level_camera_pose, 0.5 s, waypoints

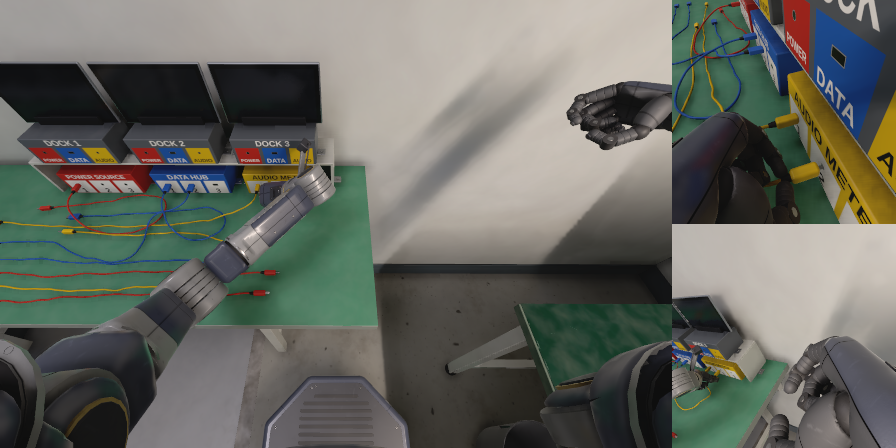R 383 268 373, -81 56 -16, -20 0 98, 11, tips 17 29 107, 18 66 108, 6 43 74, -10 40 66, -22 39 60. L -158 584 517, 0 86 51, 100 0 0, 0, tips 17 -37 106, 18 -56 108, 6 -44 74, -10 -40 66, -21 -39 60. Base. Head 0 54. Camera 1410, 0 81 59, 100 0 0
R596567343419556484480500598011t500500500i500500500m500500500r500500500l500500500 L461646379500586551600500500000t500500500i500500500m500500500r500500500l500500500 B500500500 E500500

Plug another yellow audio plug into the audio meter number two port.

R596567343419556484480500598012i500499500 L461646382501586552600496505000t502487492i503516491m500500495r500500495l501499495 B500500501 E499499
